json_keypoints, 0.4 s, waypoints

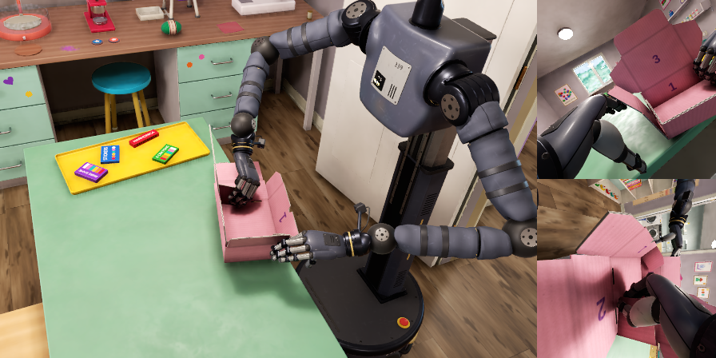R 522 -57 870, 59 19 -78, -30 95 0, 0, tips 25 49 120, 20 61 126, 4 52 122, -12 54 122, -28 56 109. L 488 231 921, 53 -30 -80, -77 22 -59, 96, tips 15 13 123, 21 -101 126, 4 -106 125, -13 -107 122, -28 -105 102. Base. Camera 943 917 1853, -36 -67 -64, -91 42 7
{"right": {"points": [451.0, -79.2, 963.8, 525.1, -66.1, 869.8, 519.0, -47.1, 869.8], "thumb": [24.9, 48.5, 119.9], "index": [19.9, 60.8, 125.6], "middle": [4.2, 52.2, 121.7], "ring": [-12.3, 54.0, 121.9], "little": [-27.7, 55.7, 109.5]}, "left": {"points": [425.2, 267.2, 1016.8, 443.3, 244.0, 886.8, 533.0, 218.3, 955.7], "thumb": [15.1, 12.8, 122.7], "index": [20.7, -101.0, 125.7], "middle": [4.0, -106.2, 125.3], "ring": [-12.8, -107.1, 121.8], "little": [-28.1, -104.6, 102.0]}, "base": [0.0, 0.0, 0.000]}

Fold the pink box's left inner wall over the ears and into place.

{"right": {"points": [448.8, -78.1, 949.2, 521.4, -64.4, 854.1, 515.0, -45.4, 854.1], "thumb": [19.2, 66.3, 110.8], "index": [20.3, 42.0, 118.6], "middle": [4.3, 51.2, 121.6], "ring": [-12.3, 53.9, 121.8]}, "left": {"points": [416.1, 212.9, 1035.6, 437.2, 199.8, 904.7, 530.6, 187.5, 972.3], "thumb": [15.1, 12.6, 123.2], "index": [21.6, -108.4, 122.6], "middle": [3.6, -105.8, 125.2], "ring": [-12.7, -107.1, 121.8], "little": [-28.1, -104.9, 102.4]}, "base": [0.1, 0.0, -0.001]}
